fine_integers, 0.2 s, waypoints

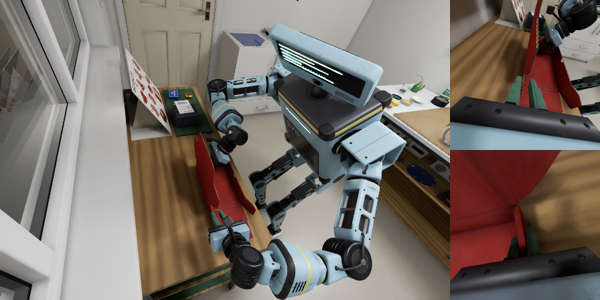R 535 -52 19, 59 -3 -81, -4 -100 0, 9. L 584 218 100, -3 -89 -45, -100 4 -1, 17. Base. Camera 775 487 734, -37 -61 -71, -92 37 16
53461,-5175,1878,29730,-621,9617,891,58449,21763,10044,15049,-15774,9407,1660,0,0,0

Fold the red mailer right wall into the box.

53483,-5622,940,29463,-413,10068,0,59948,23133,9644,16024,-16683,8395,603,2,-22,0
